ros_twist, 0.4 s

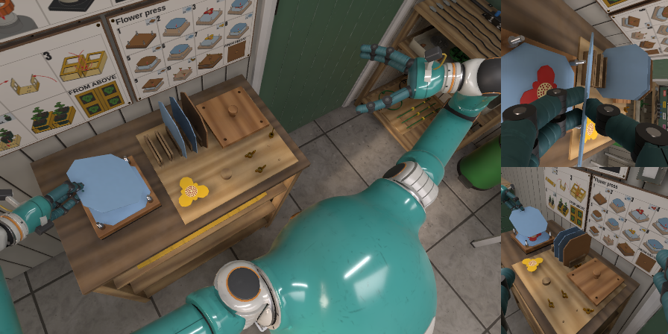R 317 -218 390, 66 67 -34, 74 -65 15, 126, tips 0 -75 146, 12 74 147, -12 74 147. L 493 430 175, 43 -71 -56, 3 -61 79, 0, tips 0 7 144, 12 -6 146, -12 -6 146. Base. Camera 83 292 892, 32 -31 -89, -54 -84 10

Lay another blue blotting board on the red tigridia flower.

right_twist: {linear: {x: 0.000, y: 0.000, z: 0.000}, angular: {x: 0.00, y: 0.00, z: 0.00}}
right_gripper: {position: 0.126}
right_thumb: {thumb_x: 0.000, thumb_y: 0.000, thumb_z: 0.000}
right_index: {index_x: 0.000, index_y: 0.000, index_z: 0.000}
right_middle: {middle_x: 0.000, middle_y: 0.000, middle_z: 0.000}
left_twist: {linear: {x: 0.021, y: 0.045, z: -0.128}, angular: {x: -0.46, y: 0.03, z: -0.06}}
left_gripper: {position: 0.000}
left_thumb: {thumb_x: 0.000, thumb_y: 0.000, thumb_z: 0.000}
left_index: {index_x: 0.000, index_y: 0.000, index_z: 0.000}
left_middle: {middle_x: 0.000, middle_y: 0.000, middle_z: 0.000}
cmd_vel: {linear: {x: 0.000, y: 0.000}, angular: {z: 0.000}}
